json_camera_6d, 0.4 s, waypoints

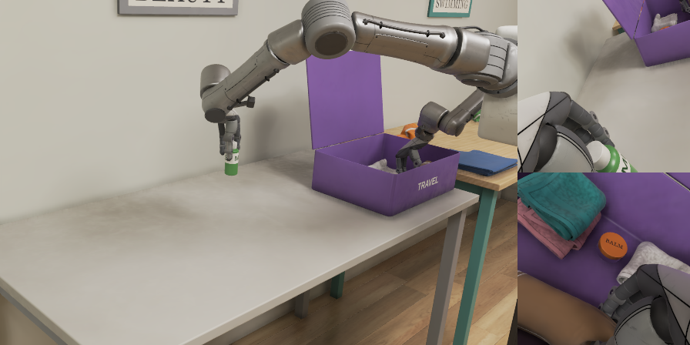R 527 21 2032, 14 99 2, -68 8 73, 12, tips 17 39 133, 25 67 135, 7 69 135, -11 70 130. L -75 -53 1584, 0 95 31, -12 30 -95, 28, tips 15 -29 134, 25 -73 135, 6 -72 135, -11 -68 131. Base. Camera 667, 7 -95 -31
{"right": {"position": [0.527, 0.021, 2.032], "rotation": [-0.717, 0.116, -0.687, -0.683, 0.077, 0.726], "gripper": 0.012, "thumb": [0.017, 0.039, 0.133], "index": [0.025, 0.067, 0.135], "middle": [0.007, 0.069, 0.135], "ring": [-0.011, 0.070, 0.130]}, "left": {"position": [-0.075, -0.053, 1.584], "rotation": [0.993, 0.038, -0.115, -0.121, 0.303, -0.945], "gripper": 0.028, "thumb": [0.015, -0.029, 0.134], "index": [0.025, -0.073, 0.135], "middle": [0.006, -0.072, 0.135], "ring": [-0.011, -0.068, 0.131]}, "base": [0.000, 0.000, 0.000]}

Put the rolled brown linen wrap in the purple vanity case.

{"right": {"position": [0.538, 0.034, 2.023], "rotation": [-0.720, 0.116, -0.684, -0.672, 0.131, 0.729], "gripper": 0.000, "thumb": [0.018, 0.055, 0.128], "index": [0.023, 0.055, 0.131], "middle": [0.006, 0.065, 0.133], "ring": [-0.011, 0.070, 0.131]}, "left": {"position": [-0.076, -0.052, 1.584], "rotation": [0.993, 0.039, -0.114, -0.121, 0.302, -0.945], "gripper": 0.013, "thumb": [0.019, -0.045, 0.130], "index": [0.024, -0.060, 0.132], "middle": [0.006, -0.070, 0.134], "ring": [-0.011, -0.068, 0.131]}, "base": [0.000, -0.001, 0.000]}
